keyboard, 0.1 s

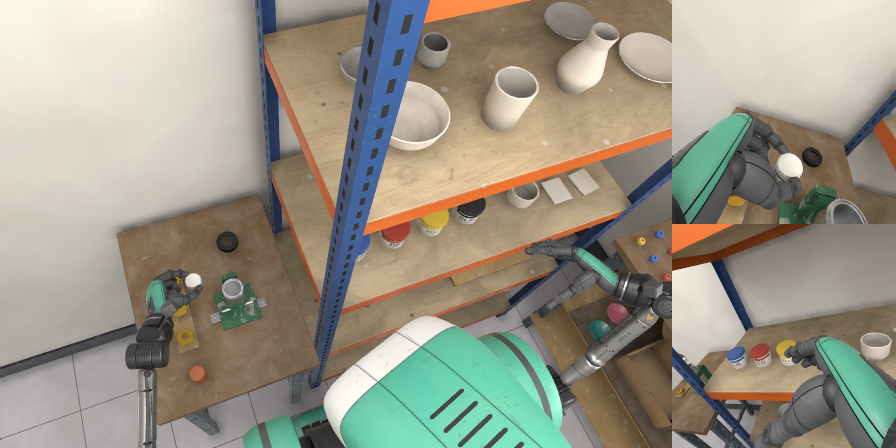R 496 922 386, -82 56 -12, -23 -12 97, 96, tips 15 -12 123, 21 106 124, 4 106 125, -13 107 122, -28 104 102. L -242 1088 416, 54 61 58, 73 0 -68, 19, tips 15 -24 124, 16 -70 125, 6 -45 62, -10 -42 56, -22 -42 51. Camera 2058, 7 88 47, 100 -8 0

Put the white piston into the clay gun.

L> d12 r7 s10 e2 x15
